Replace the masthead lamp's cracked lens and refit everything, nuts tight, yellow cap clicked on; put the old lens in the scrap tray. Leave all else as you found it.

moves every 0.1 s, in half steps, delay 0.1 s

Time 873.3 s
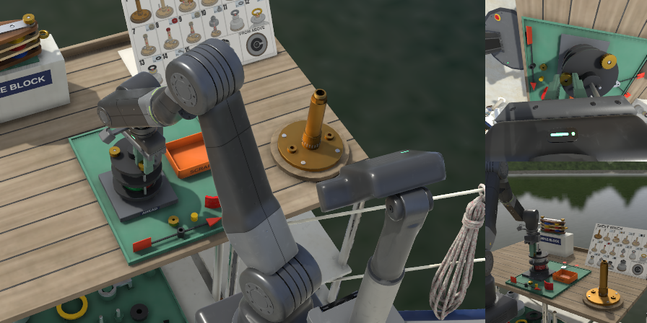C549 R474856548500600500414501551023e507731493

R501498498502380501500
R501498498502378501500
R501498498502378501500
R501498498500386500500
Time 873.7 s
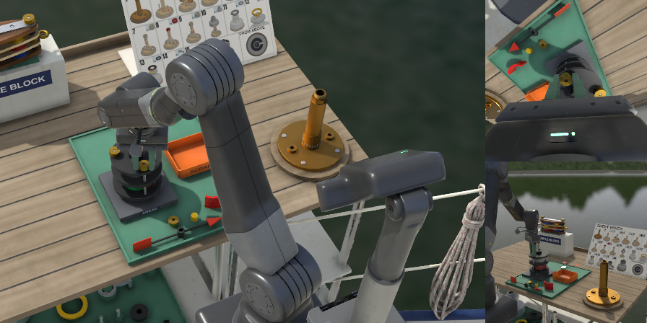C549 R474856548500600500406500465023e507730493

R501498498500428500500
hold
hold
hold
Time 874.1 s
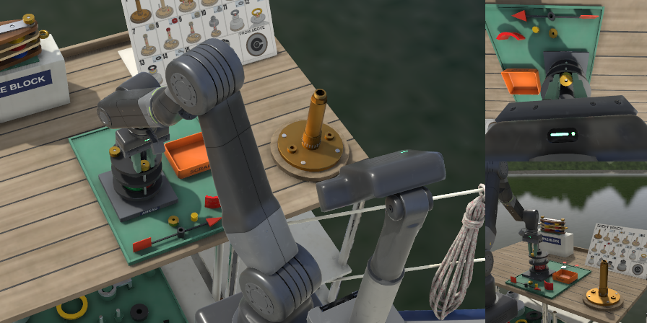C549 R474856548500600500416500446023e507730493

R501498498499500502510
R501498498500500500508
hold
hold
hold
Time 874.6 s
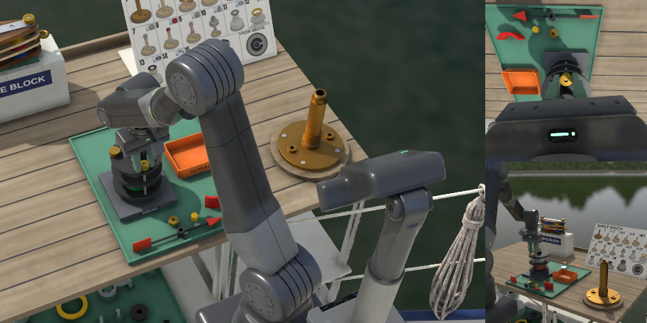C549 R474856548500600500416500446031e507730493

hold
R503498499499526502500
R503498499499574502500
R501498498500608500500
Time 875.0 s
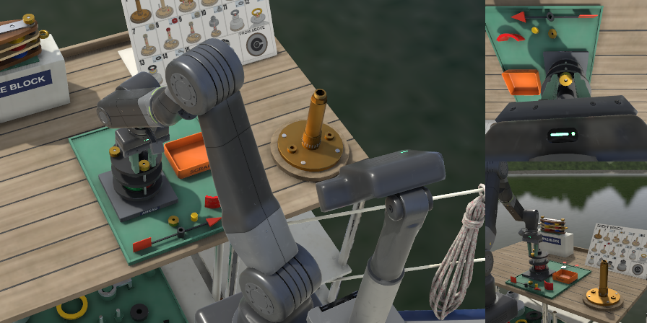C549 R474856548500600500405500468031e507730493

R501500498500618500500
R501500498500620500500
R503498499500622500500
R501498498500622500500
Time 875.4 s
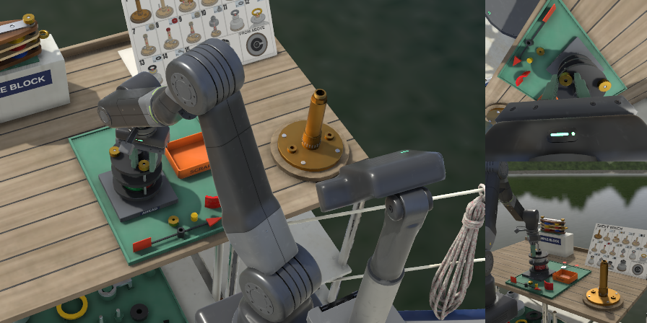C549 R474856548500600500410500544031e507730493

R502498497500622500500
R502500497500620500500
R503498499500620500500
R503498499500594500469
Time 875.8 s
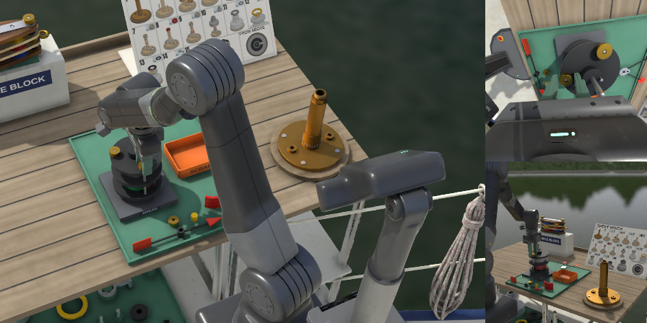C549 R474856548500600500478500598031e507730493

R501498498500548500500
hold
hold
hold
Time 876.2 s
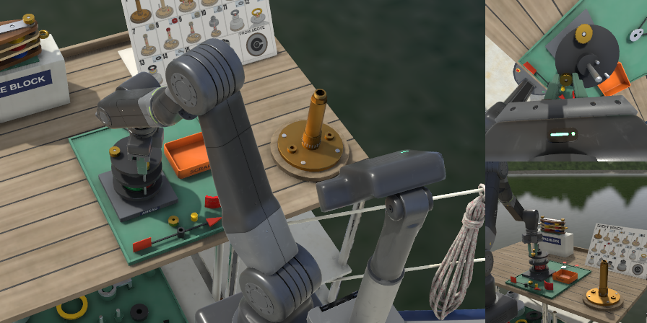C549 R474856548500600500510500599024e507730493

hold
R503500499500472500500
R503498499500424500500
R503498499500392500500
R503498499500382500500
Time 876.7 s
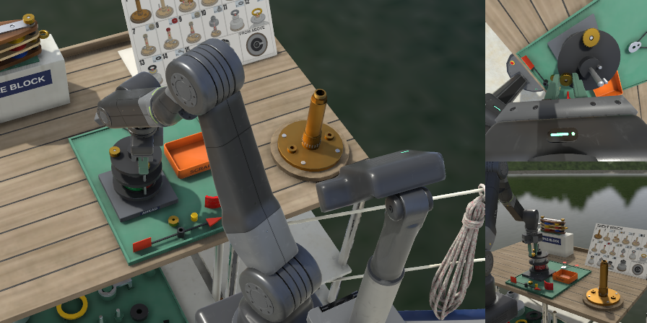C549 R474856548500600500464500593024e507730493

R503496499500380500500
R503496499500378500500
R503496499500378500500
R500494500500380500500
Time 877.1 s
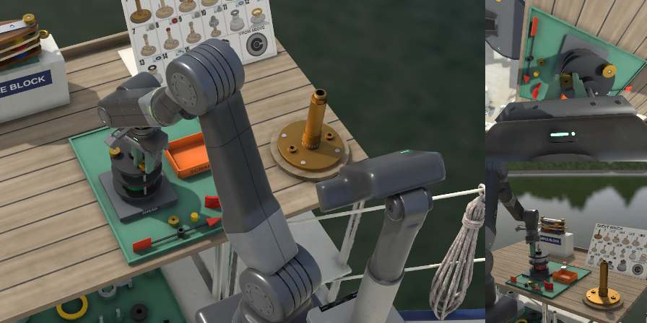C549 R474856548500600500409500540024e507730493

R500494500502380501500
R500494500502378501500
R503496499502404501500
R501498498500454500500
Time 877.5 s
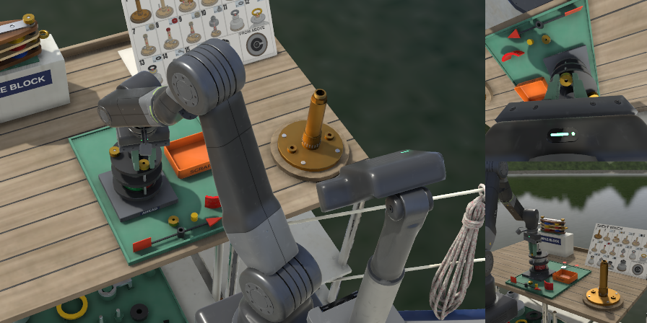C549 R474855548500600500413500450024e508730492

R501498498500488500500
hold
hold
R501478498
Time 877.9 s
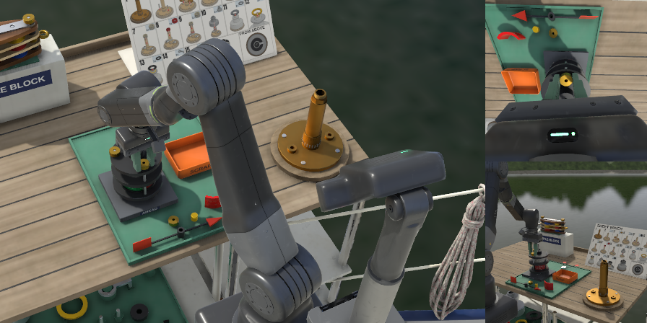C549 R474855548500600500416500446024e508730492

R502458497500506500500
R508452481500532500500
R514460464500564500500
R519482453500586500500
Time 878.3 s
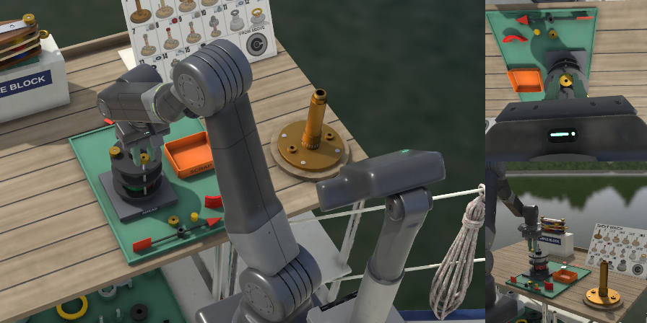C549 R476847544500600500406500467024e513726486

R519508448500596500500
R517530456500602500500
R513540465500604500500
R509546475499604502500
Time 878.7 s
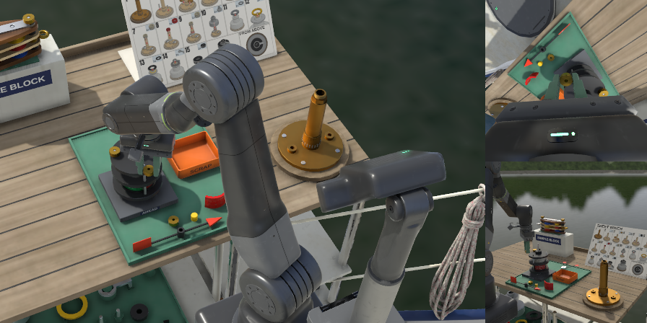C549 R479850536500600501405500530024e514725483

R508548481499604502500
R507548486500604500500
R506548487500602500500
R505548489500602500500
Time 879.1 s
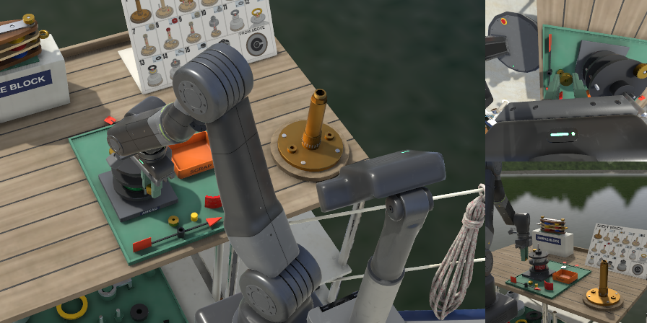C549 R480862532500600500461500592024e508728487

R504550491499604502500
R503552492499604502500
R503554495500604500500
R503558495500604500500
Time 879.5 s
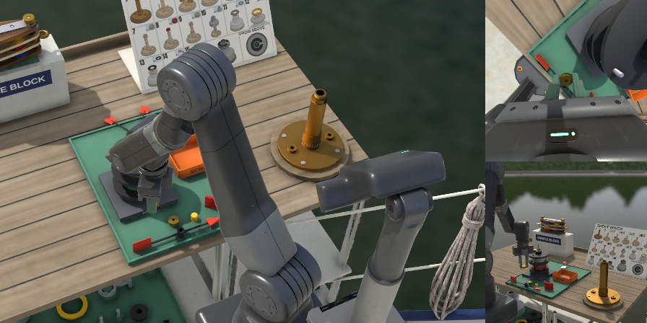C549 R480874531500600500536500593024e501733492

R503560495500602500500
R502560497500590500500
R502556497499574502500
R501544498499544502500
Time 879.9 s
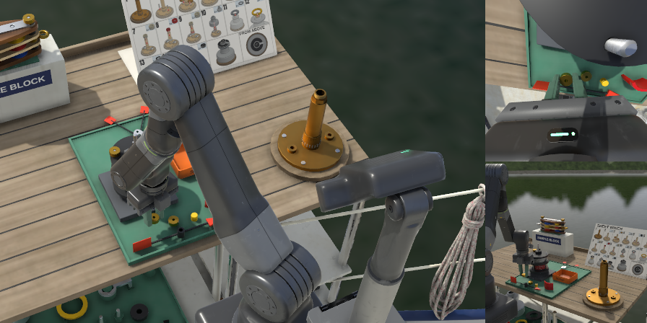C549 R481887530500600500586500551024e492742499

R503530499
R503514499
hold
R501500498
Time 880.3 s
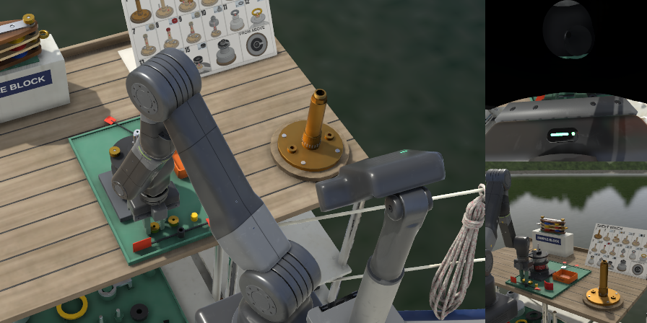C549 R481891530500600500589500545024e490745502

hold
R501500498502500501510
R501500498502500501509
hold
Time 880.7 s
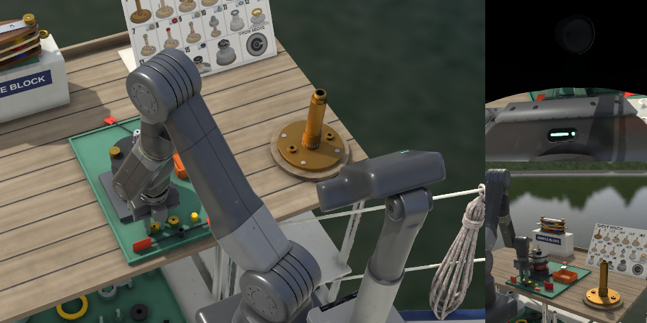C549 R481891530500600500589500545024e490745501

hold
hold
hold
R503496499
R503478499
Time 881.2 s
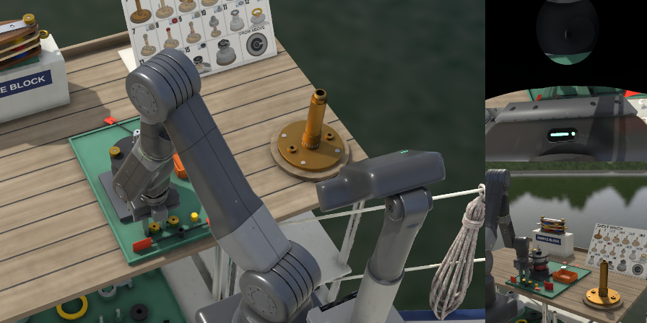C549 R481891530500600500589500545033e490745501

R501454498500504500500
R500422500500532500500
R498398503500564500500
R493384510500588500500
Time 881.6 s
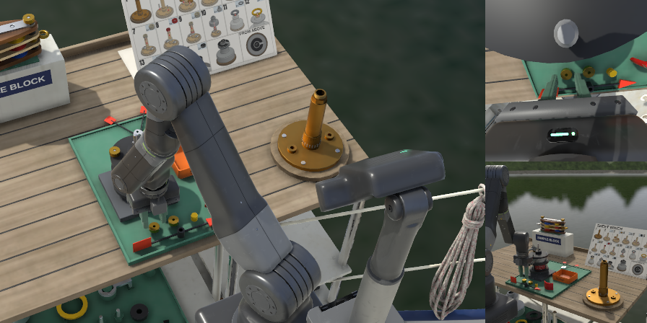C549 R480876530500600500597500523033e499734493

R488382514500600500500
R481388521499606502500
R477396528499610502500
R472406536498610499500
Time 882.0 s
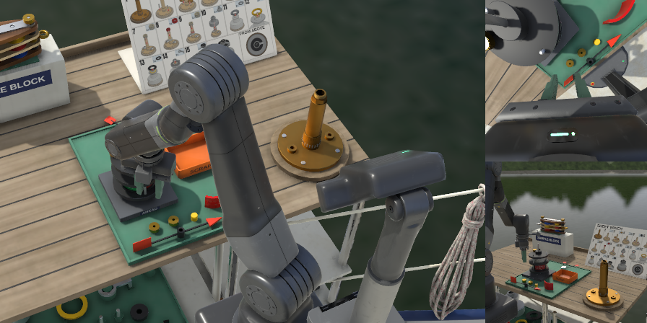C549 R476852535499600501586501448033e513725483

R465414542498610499500
R453426553500610500500
R446444565500610500500
R439484572500606500500
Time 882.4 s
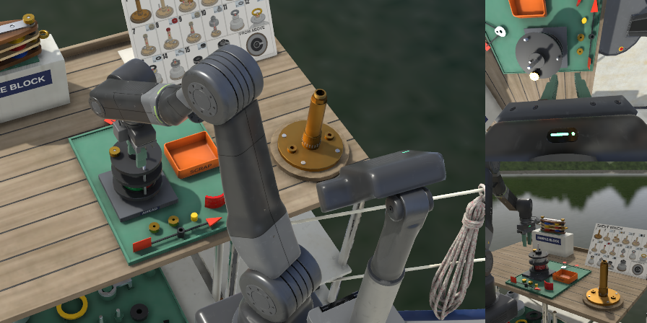C549 R467836546500600500521500402033e512726484

R439526572502602501500
R456566553502590501500
R476588530501574503500
R492578509501542503500
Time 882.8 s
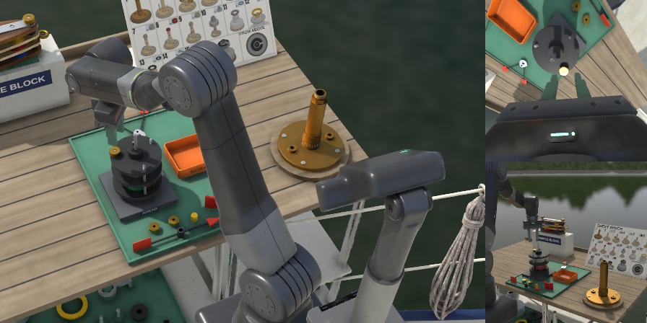C549 R457845557501600500462500408033e501735496

R500554500502514501500
R503530499
R503518499500500500467
R503510499
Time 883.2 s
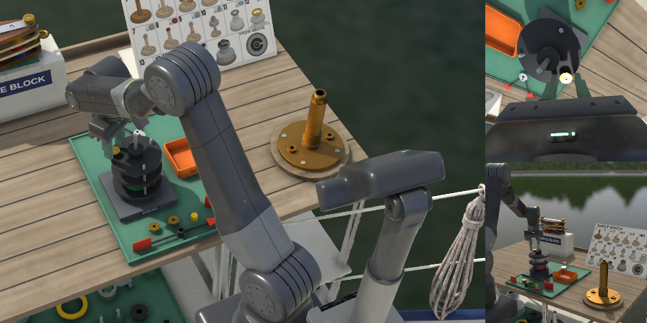C549 R456856558500600500450500413033e497738499

hold
R502498497
hold
hold
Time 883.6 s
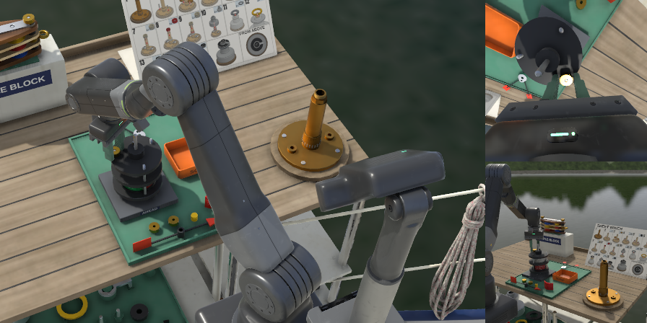C549 R456857558500600500450500413024e497739499

hold
hold
R501498498500450500500
R501498498500400500500
R501498498500380500500
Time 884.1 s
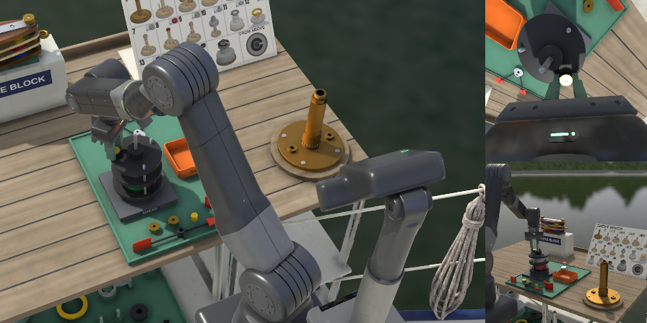C549 R456857558500600500495500400023e497739499

R501498498500380500500
R503498499500378500500
R503498499502378501500
R503498499502378501500
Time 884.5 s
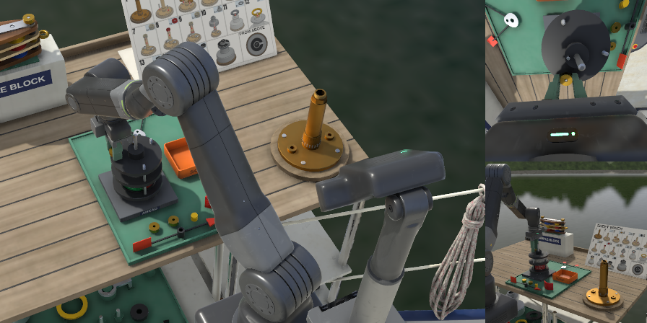C549 R456857558500600500575500434023e497739499

R501498498502378501500
R501498498502378501500
R500498500502380501500
R500498500502380501500
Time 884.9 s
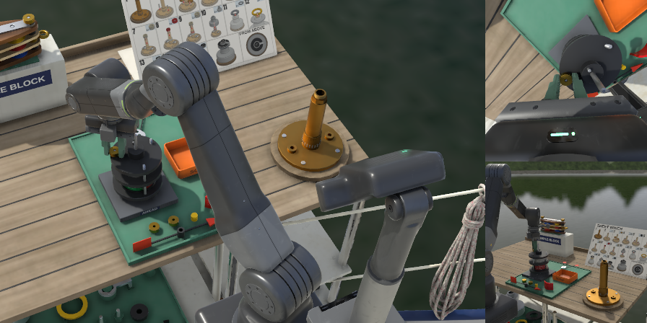C549 R457857558500600500599500517023e497739499

R500498500502378501500
R500498500502378501500
R500498500502378501500
R500498500502378501500
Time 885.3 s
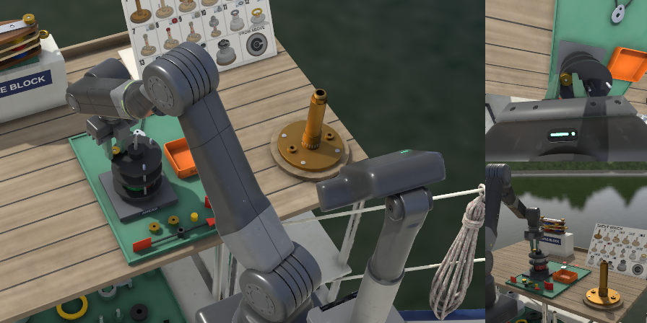C549 R457856558500600500557500582023e497739499

R500498500502380501500
R500498500502380501500
R500498500502378501500
R500498500502378501500
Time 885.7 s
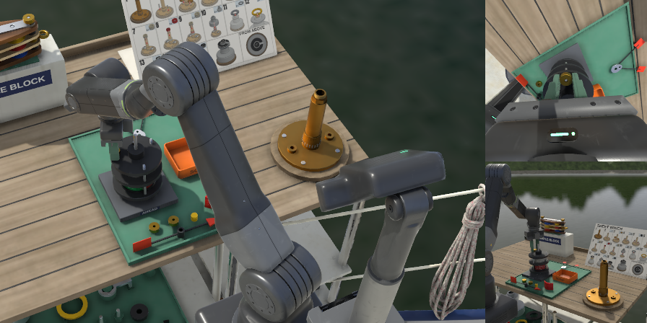C549 R457856558500600500461500592023e497739499

R499498497502378501500
R499498497502378501500
R499498497502378501500
R501498498502380501500
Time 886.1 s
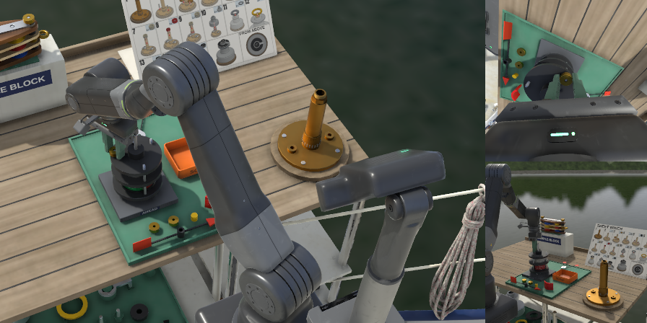C549 R457856558500600500404500527023e497739499

R501498498500380500500
R501498498500378500500
R501498498500386500500
R501498498500428500500
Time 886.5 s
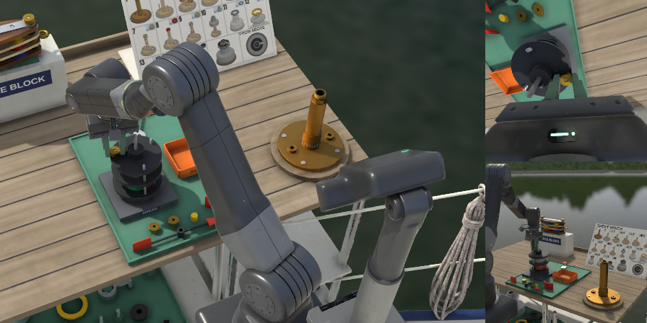C549 R457856558500600500412500453023e497738499

hold
R501498498500496500500
hold
R501498498500500500510
R501498498500500500508
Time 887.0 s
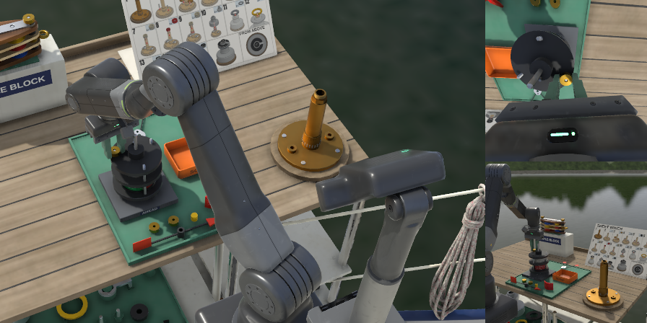C549 R456856558500600500418500443023e497738499

hold
hold
R503498499500508500500
R503498499500550500500
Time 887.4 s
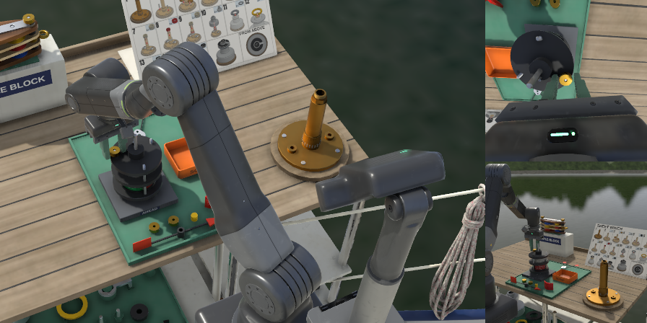C549 R456856558500600500414500448031e497738499

R501498498500594500500
R502498497499616502500
R504500498499622502500
R503500499500622500500
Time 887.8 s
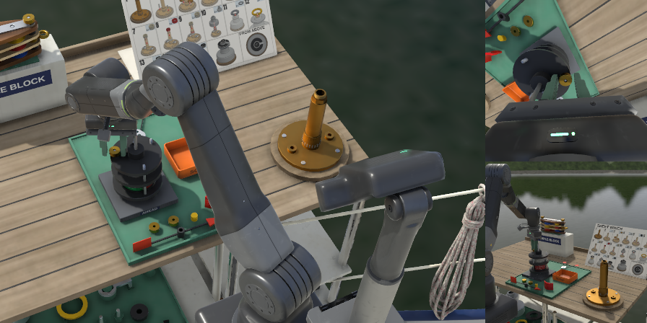C549 R457856558500600500405500530031e497738499

R501498498500620500500
R501498498500620500500
R503498499500622500500
R503498499500622500500
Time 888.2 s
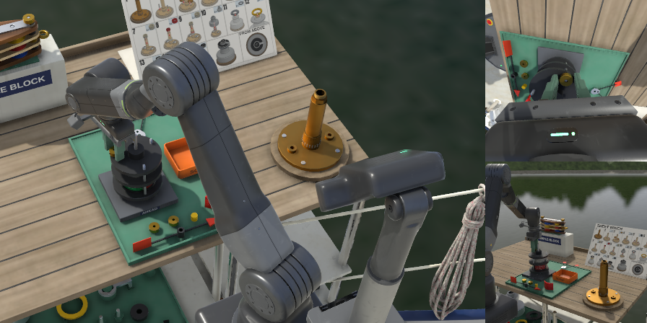C549 R456856558500600500464500593031e497738499

R501498498500622500500
R501498498500622500500
R503500499499620502500
R503500499499620502500
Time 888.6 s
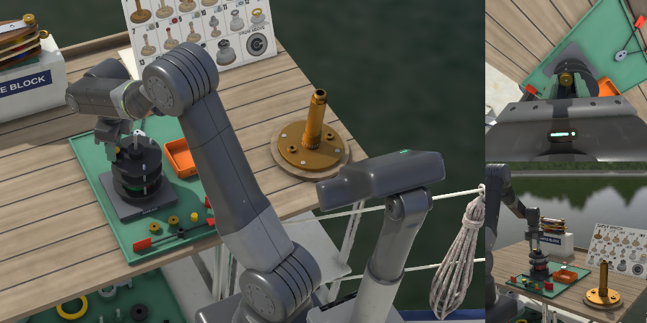C549 R456856558500600500541500591031e497738499

R503498499500622500500
R501498498500622500500
R501498498500622500500
R501498498499622502500
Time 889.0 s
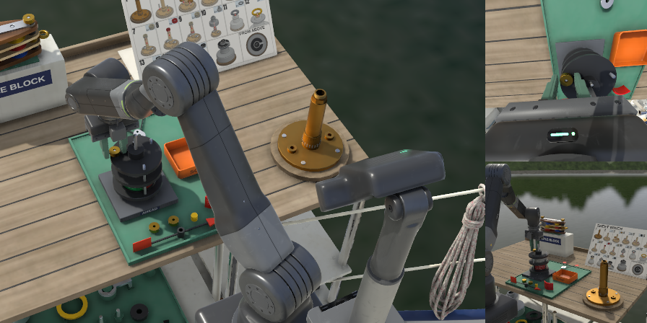C549 R456856558500600500597500525031e497738499

R501498498499620502500
R503498499500620500500
R503498499500622500500
R501498498500622500500
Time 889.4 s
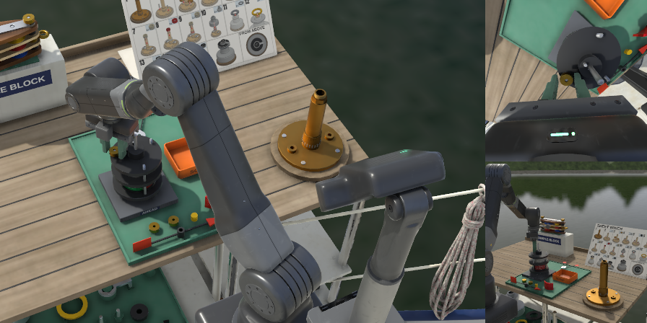C549 R456856558500600500580500440031e497738499

R501498498500620500500
R503500499500620500500
R503500499502622501500
R503498499502622501500
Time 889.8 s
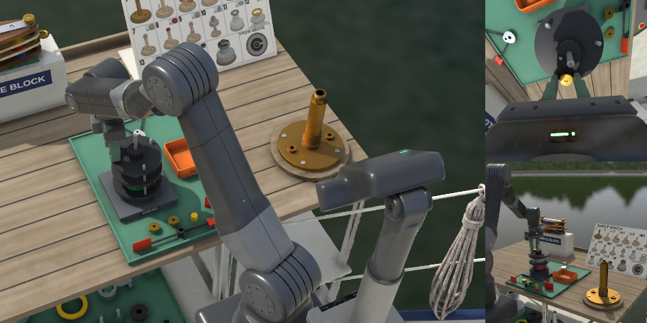C549 R456856558500600500503500400031e497739499

R502498497499612502469
R501498498499572502500
hold
hold
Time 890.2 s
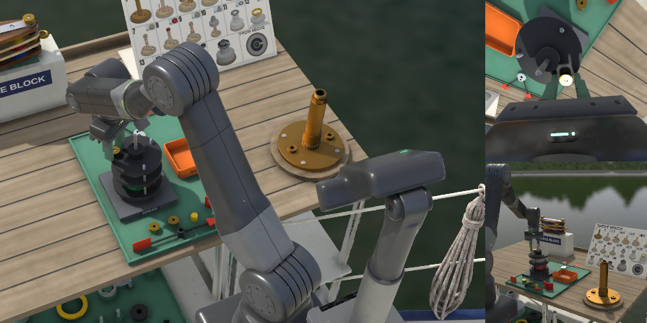C549 R456856558500600500451500413024e497738499

R504498498500500500500
hold
R504498498500492500500
R502498497500450500500
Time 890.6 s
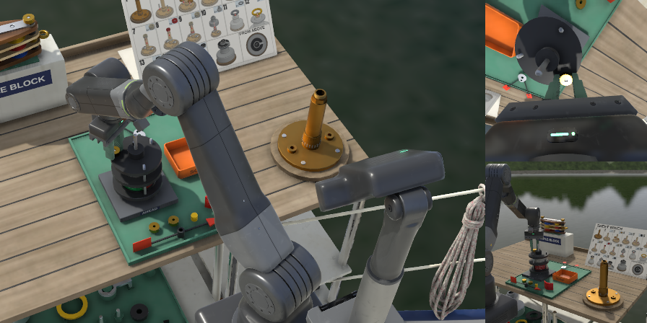C549 R456856558500600500456500410023e497738499

R502498497501404498500
R503498499501382498500
R503498499500378500500
R503498499500378500500
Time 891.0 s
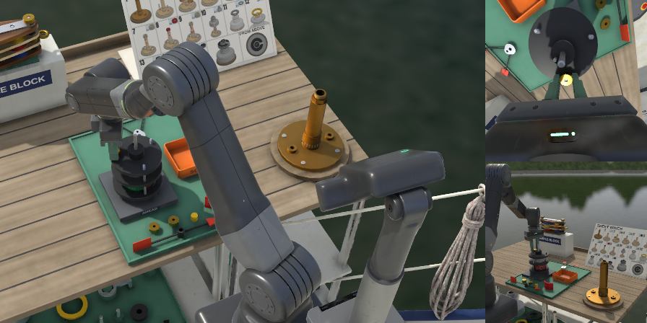C549 R456856558500600500539500408023e497738499

R503498499502378501500
R503498499502378501500
R503498499502380501500
R502498501502380501500
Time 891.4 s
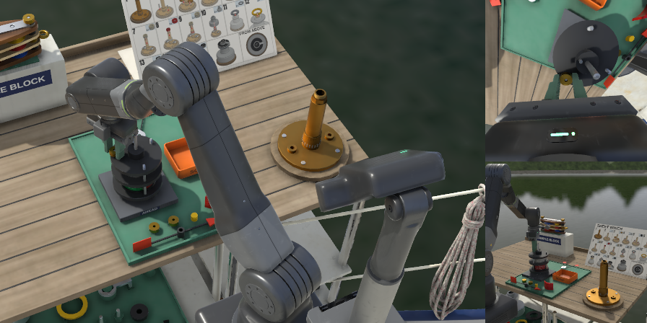C549 R456856558500600500593500462023e497738499

R502498501502378501500
R502498501502378501500
R500498500502378501500
R500498500502378501500
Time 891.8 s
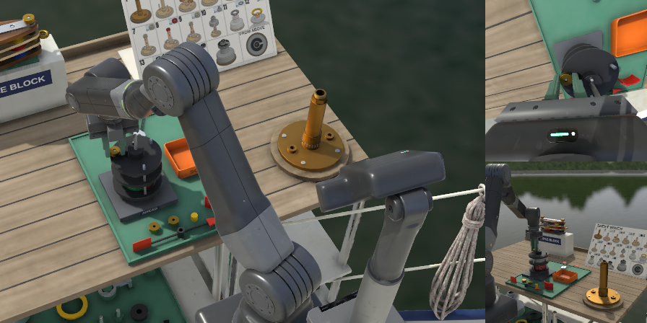C549 R457856558500600500587500549023e497738499

R500498500502380501500
R500498500502380501500
R500498500502378501500
R500498500502378501500
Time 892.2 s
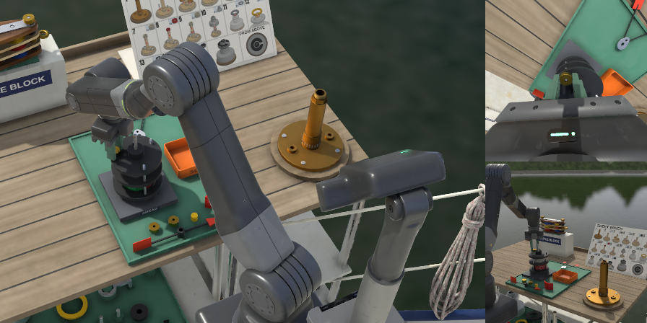C549 R457856558500600500516500599023e497738499

R500498500502378501500
R498498499502378501500
R498498499502378501500
R499498497502380501500
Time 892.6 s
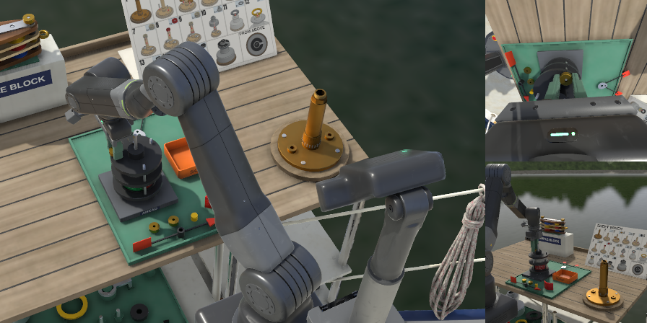C549 R457856558501600500425500566023e497738499

R499498497502380501500
R499498497500378500500
R499498497500378500500
R501498498500378500500
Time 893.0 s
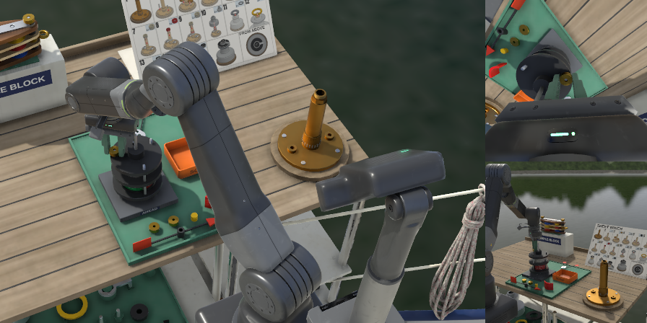C549 R457856558500600500402500482023e497738499

R501498498500386500500
R502498497500428500500
hold
R502498497500496500500
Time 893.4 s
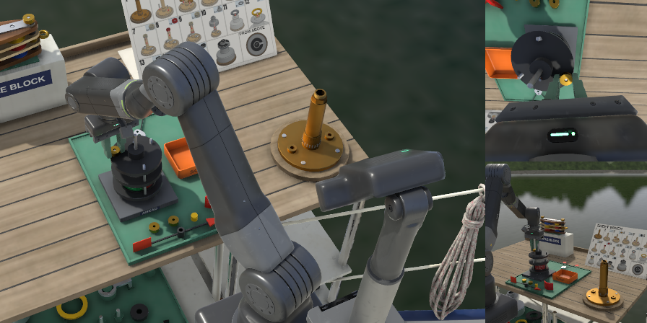C549 R456856558500600500418500443023e497738499

hold
R502498497500500500510
R502498497500500500508
hold
hold
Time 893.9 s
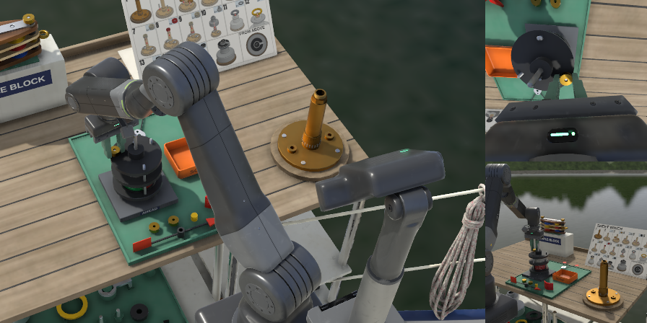C549 R456856558500600500418500442031e497738499

R501498498500510500500
R503500499500550500500
R503500499499596502500
R503498499499618502500
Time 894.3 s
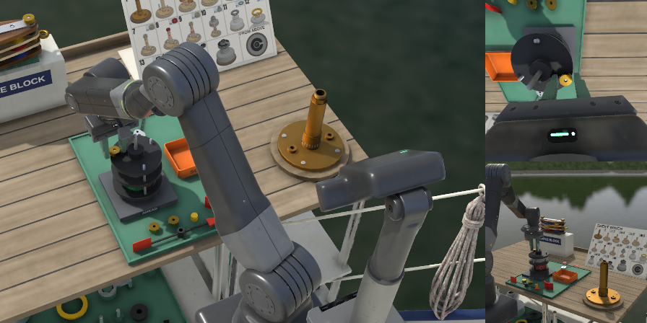C549 R456856558500600500407500464031e497738499

R501498498500620500500
R501498498500620500500
R501500498500622500500
R503498499500622500500
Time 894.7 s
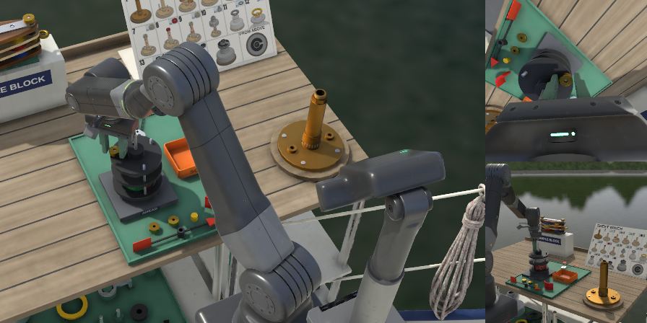C549 R456856558500600500414500550031e497738499

R503498499500622500500
R503498499500622500500
R501500498500620500500
R501498498500620500500
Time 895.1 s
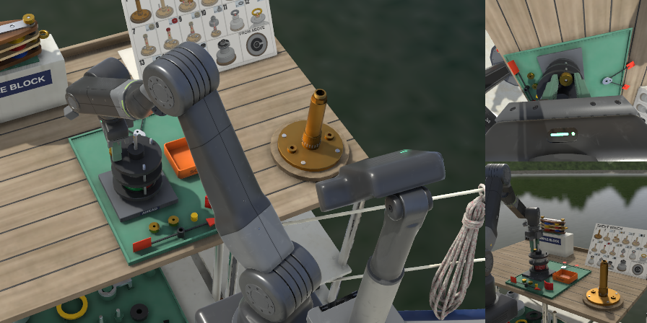C549 R457856558500600500486500599031e497738499

R501498498499622502500
R503498499499622502500
R503498499500620500500
R503498499500620500500
